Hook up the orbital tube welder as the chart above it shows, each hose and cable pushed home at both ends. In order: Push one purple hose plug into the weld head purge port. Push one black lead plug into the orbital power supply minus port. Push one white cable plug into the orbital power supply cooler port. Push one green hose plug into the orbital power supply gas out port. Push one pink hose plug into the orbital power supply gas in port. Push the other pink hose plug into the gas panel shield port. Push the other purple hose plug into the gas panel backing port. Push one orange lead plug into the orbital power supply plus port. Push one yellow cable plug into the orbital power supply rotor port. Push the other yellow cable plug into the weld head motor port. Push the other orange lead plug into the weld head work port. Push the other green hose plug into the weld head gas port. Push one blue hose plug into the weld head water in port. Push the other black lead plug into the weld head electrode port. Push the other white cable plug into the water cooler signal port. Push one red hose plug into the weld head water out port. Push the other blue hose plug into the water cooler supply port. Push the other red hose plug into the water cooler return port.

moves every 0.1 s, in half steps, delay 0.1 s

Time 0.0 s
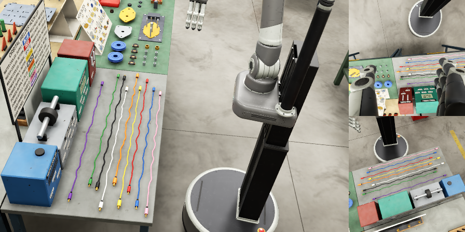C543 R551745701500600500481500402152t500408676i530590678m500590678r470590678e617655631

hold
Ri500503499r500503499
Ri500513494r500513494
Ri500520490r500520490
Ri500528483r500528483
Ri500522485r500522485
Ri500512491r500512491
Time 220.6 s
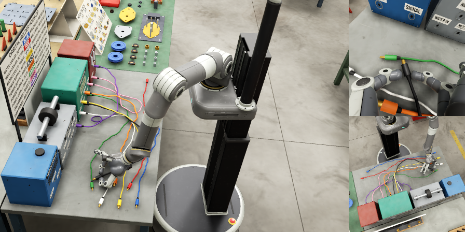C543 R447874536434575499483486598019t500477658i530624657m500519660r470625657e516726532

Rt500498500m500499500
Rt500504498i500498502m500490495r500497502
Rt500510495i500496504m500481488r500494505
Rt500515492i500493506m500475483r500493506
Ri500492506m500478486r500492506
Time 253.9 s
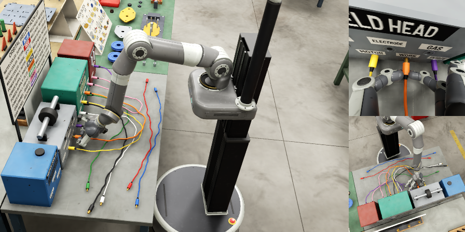C543 R414867592439578515506486599010t500480658i530612667m500513661r470626655e483718582

R488500500
R486498500
R484498500500500500500
R486498500
R486498500i500506495
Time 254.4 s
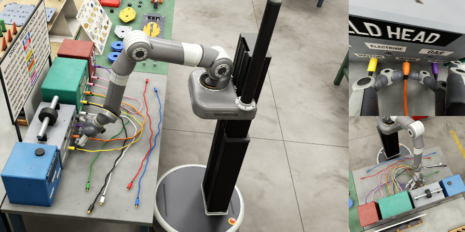C543 R412867592439578515506486599010t500480658i530612667m500514661r470626655e483718582

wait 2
R490498502t500513492i500501499m500478486
R492498500t500505498i500502499m500492496
R496500500t500499500i500501500m500501500
R500502500500498502500t500498500m500502500
R508502500500500504500t500496500i500499501m500503500
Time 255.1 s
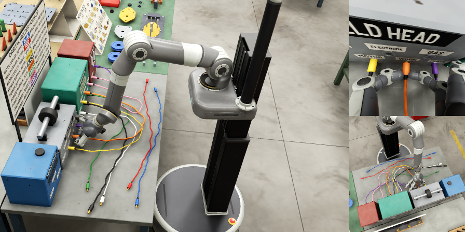C543 R412867592439578515507486599010t500480658i530613667m500514661r470626655e483719582

R516504500500500506500t500496500m500503500
R520506498500500506500
R516504498500500504500t500501500i500506495m500503500r500499501
Ri500509493m500502499
R502500500t500503500i500509492m500501499
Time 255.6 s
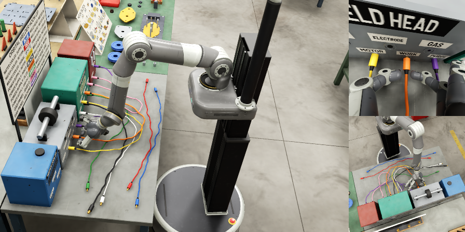C543 R415868592436575515507486599018t500476658i530613667m500518661r470626655e482720582

Ri500507494r500499501
Ri500504496
Rt500504500m500496500
Rt500505500m500495500
R500502502m500495500
Rt500504500m500495500
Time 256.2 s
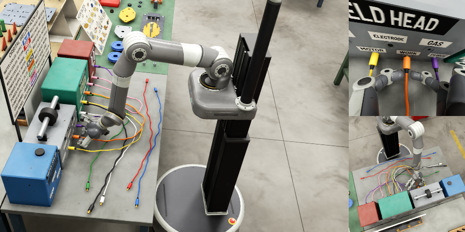C543 R415868592436575515507486599012t500481658i530620661m500516660r470625657e482720582

Rt500504500m500495500
Rt500504500m500495500
Rt500501500m500495500
R500498500t500503498i500504496m500494497r500499501
R498496500t500504497i500502498m500494496r500496504
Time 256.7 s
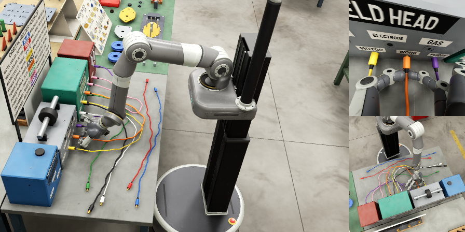C543 R415868592436575515507486599003t500484659i530620661m500511661r470625657e482720582

R494496500i500501499m500494496r500493506
R492494500i500500499r500494505
R486494502i500500499m500493497
R480496502t500505497i500501499m500492496r500496503
R476496502502500502500i500502498m500491496r500496503
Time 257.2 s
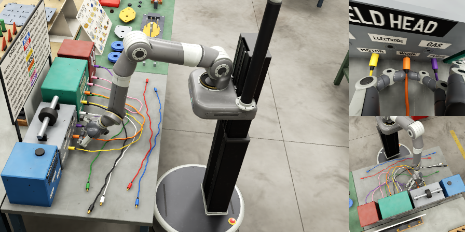C543 R415868592436575515507487599003t500485658i530614666m500511660r470618663e482719582

R472498504t500506497m500490495r500495503
R470496504m500489495
R468496504t500507497m500488494r500497502
Ri500505496
R474494504t500508497m500487493
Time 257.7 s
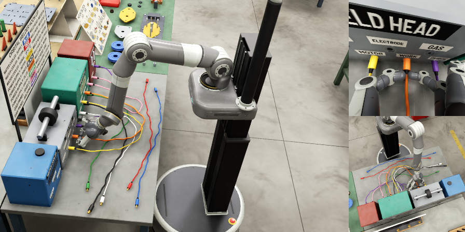C543 R413868592436575515507486599003t500485657i530612668m500512660r470612667e482720582

hold
Ri500504497m500485493r500498501
Ri500505496m500485492
Rt500503498m500492495r500502498
R478492504t500494501i500509492m500505498r500510493
R482488504t500487502i500508493m500514500r500512491
R490478502t500486502i500507494m500516501r500510493
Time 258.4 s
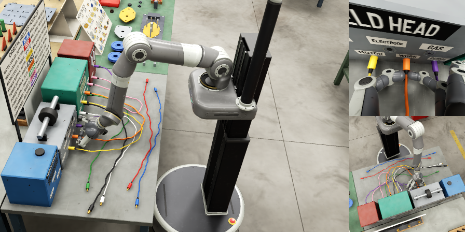C543 R413868592436575515507486599006t500483656i530615665m500513658r470616664e482720582

R502454498t500485503r500507494
R524444494500498500500t500492501i500505496m500505500
R532446486500488506500t500498500m500501500r500501499
R532460480502478512500t500501500i500505496
R528476474502472516500i500505496
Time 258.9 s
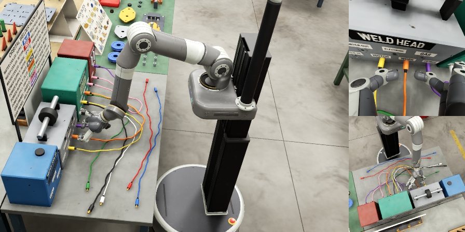C543 R417855590432572512501485599034t500470658i530619662m500527660r470622660e486709583

R526488468500470518500i500505496r500503497
R528496462500468518500i500504496
R526500456498468518500e486526506
R526502450498466516500r500503497
R526508444498466514500
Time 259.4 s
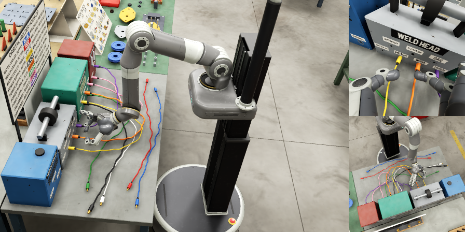C543 R424852580421561490475483595032t500471658i530624658m500527660r470622660e484711587

R524510440496466510500r500504496
R526514434496464506500
R524516430498464500500
R522518426500464496500e502512480
R520518424502464494500e506506470
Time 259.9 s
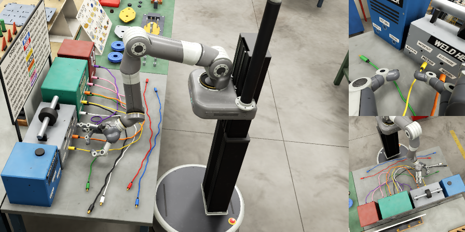C543 R431855561426556464447482583032t500471658i530624657m500527660r470622659e482717587

R520520426506466490500e510500468
R516520428508468488500e512496466
R514522430510468486500e514496464
R512522434512468486500
R512522438514470486500
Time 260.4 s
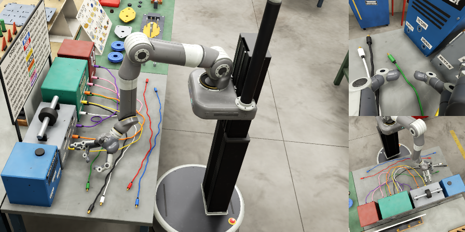C543 R436862540446565447422484560032t500471658i530625657m500527660r470622659e484718578

R510520448514474488500
R506516460512478492500
R504514476508484494500
R502512488504490496500
hold
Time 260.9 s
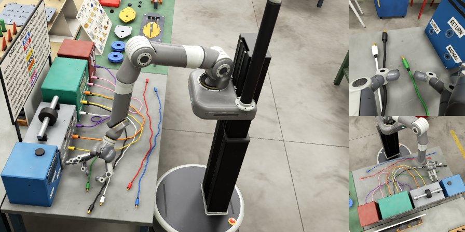C543 R439867529463575445410486541032t500471658i530625657m500527660r470622659e486719572

hold
hold
hold
R494508490t500504500m500496500r500503497e500510490
R486516480t500505500m500495500e500520484
R484524476m500495500
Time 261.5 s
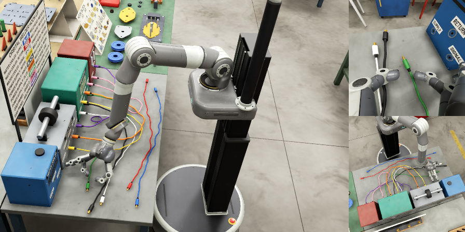C543 R438868528464575444409486540031t500471658i530625657m500526660r470622660e486720572

R486530480500502500500t500504500m500495500
R492526488m500495500
R498518496t500503500m500495500
R498508500t500503500m500495500
Rt500503501m500501500
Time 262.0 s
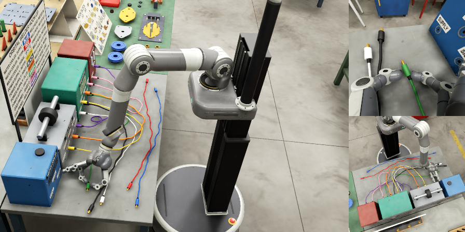C543 R435874523464575445410486541017t500478657i530625657m500518660r470621660e485727569

Rt500503501m500502500
R498506502t500503501
Rt500503501
Rt500503501
Rt500503501
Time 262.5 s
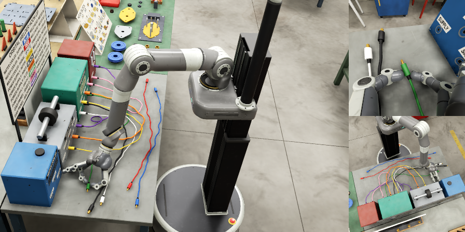C543 R435874523464575444410487541014t500481657i530625657m500519660r470621660e485727569

Rt500503501
Rt500503501
Rt500500499i500499501m500495498r500503497
Ri500497503r500501499
Rt500500499i500495504m500494498
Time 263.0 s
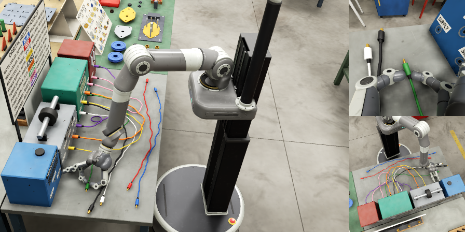C543 R435874523464575445410486541011t500485657i530624657m500519660r470621660e485727569

Ri500495504m500496499r500501499
Ri500496503m500497499r500501499
Rt500502500i500498502r500501499
Ri500498502r500501499
hold
hold
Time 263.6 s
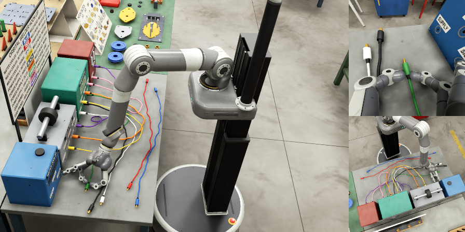C543 R435874523463575445410486541009t500484657i530618663m500517659r470619662e485727569

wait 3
R500506502t500501500m500498500
Rt500499500m500499500r500501500
R500508502t500498500m500502500
Rt500497500m500503500
Rt500496501m500504500r500500501
Rm500502500r500499502
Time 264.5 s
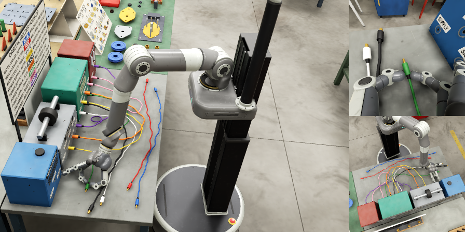C543 R435875523463575445410486541011t500483656i530617663m500518659r470620661e485727569

Rt500496502r500496503
Rt500496502r500498502
Rt500501503i500507494m500496501r500504496
R504506502t500502503r500505496
Rm500495500
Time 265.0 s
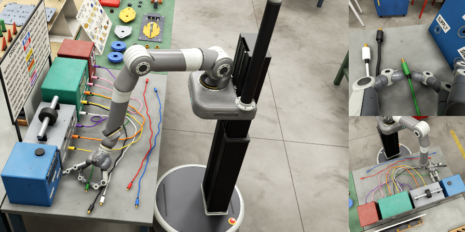C543 R435875523463575445410486541014t500482655i530618662m500520660r470620661e485727569

Rt500497502m500499500
Rt500503498i500498502m500490494r500498502
Rt500509495i500493506m500480488r500495505
Rt500514492m500475483r500492507
Ri500492506m500475484r500492507
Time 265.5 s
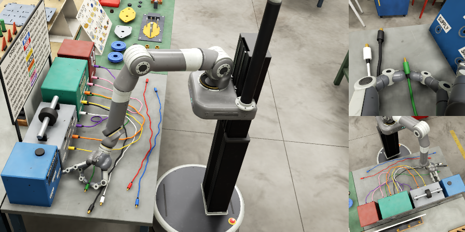C543 R435875523464575445410486541008t500484656i530622660m500516659r470623659e485727569

Rt500515492i500492506m500474484r500492506
Rt500516491i500492506r500491507
Ri500492505
Rt500516490i500492505r500492506
Ri500493504r500491507
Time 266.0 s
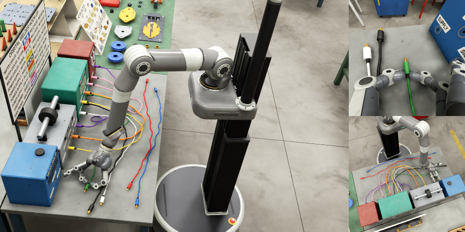C543 R435874523463575445410486541007t500484657i530609669m500515660r470617663e485727569

Ri500493504
R500508500498500498500
R502508500i500495502
hold
Ri500497501r500493505
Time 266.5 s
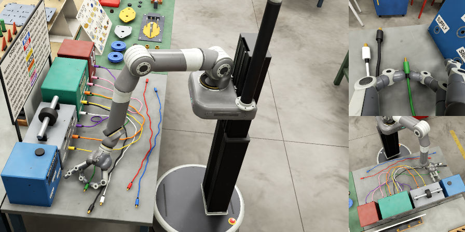C543 R435874524462575445410484541007t500484657i530600674m500515660r470615666e485727568

Ri500496501
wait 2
Ri500513493r500510492
Ri500516491r500512490
Ri500516491r500512489
Ri500515490r500506494
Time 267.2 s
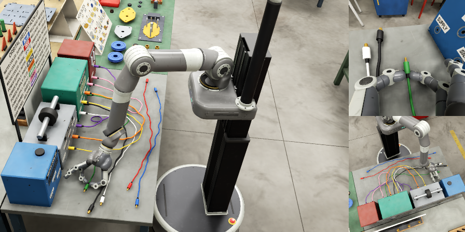C543 R435874523462575445410485541007t500485657i530604671m500516660r470620661e485727568

Ri500512492r500500499
Ri500509493r500499501
Ri500507495
Ri500505496
hold
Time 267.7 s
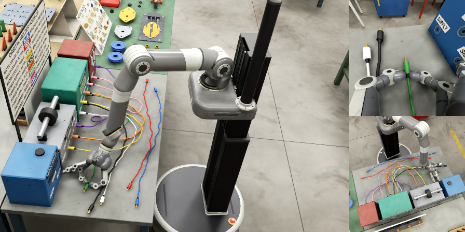C543 R435874523463574444410486541007t500485657i530621659m500516660r470621661e485727569

hold
R502492500
R504472504500502500500
R504438510496508502500e518444498
R510414522494516504500
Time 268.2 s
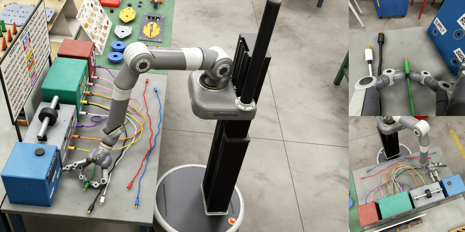C543 R435870524462574445411486543007t500485657i530624657m500515660r470621660e485724570

R512414534490524508500
R514424544486528512500
R514436554486532514500
R516446562488534514500e512470512
R516454570490534514500e508478512
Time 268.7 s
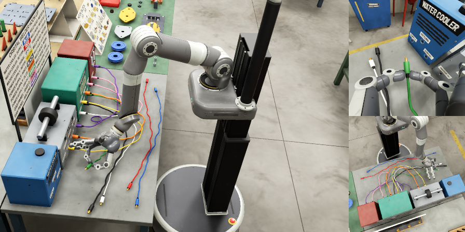C543 R438849535442564450426484565007t500485657i530624657m500515660r470621660e491707573

R514460578492534512500e502482516
R510468584494536508500e500484518
R508474588498538506500
R506482590500538502500
R502490590502538496500
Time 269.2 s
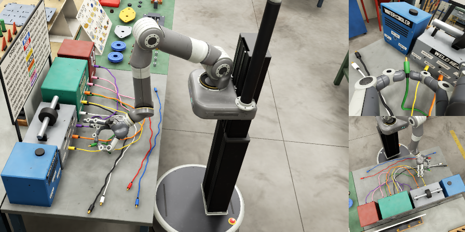C543 R441839558424557470453483586007t500485657i530624657m500515660r470621660e493701577

R496498590504536492500
R492504586504534488500e510480510
R486510582502534484500e510480510
R480514576502534480500
R474520572502532478500
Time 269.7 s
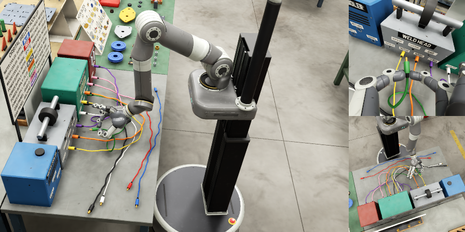C543 R439840583425566497482485597007t500484657i530624657m500515660r470621660e494696582

R468528566500530480500
R454540562498526484500
R442548556500522486500
R436550540500512492500
R440542524
